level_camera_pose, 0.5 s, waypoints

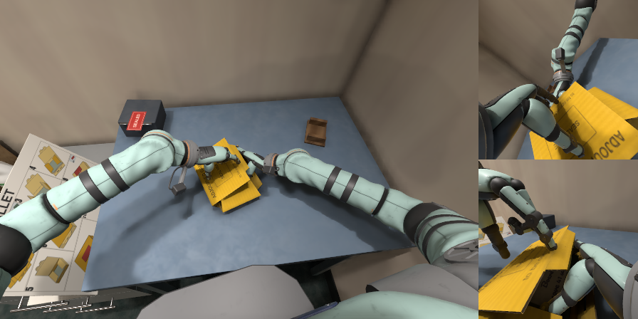R -5 584 355, -72 63 -28, -37 -1 93, 81, tips 13 -32 88, 17 113 86, 4 111 91. L -24 521 329, 27 95 12, -87 30 -39, 56, tips 13 11 103, 13 -79 106, 5 -37 62. Base. Head -17 50. Camera 1389, 2 82 57, 100 -3 0
R499646339428563472463499593081t500500500i500500500m500500500 L494630332527595512413530461056t500500500i500500500m500500500 B500500500 E500500

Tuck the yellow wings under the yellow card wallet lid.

R499646339428563471463500593081t503487487i502502501 L494631332527596512413529461054i501502501 E501500
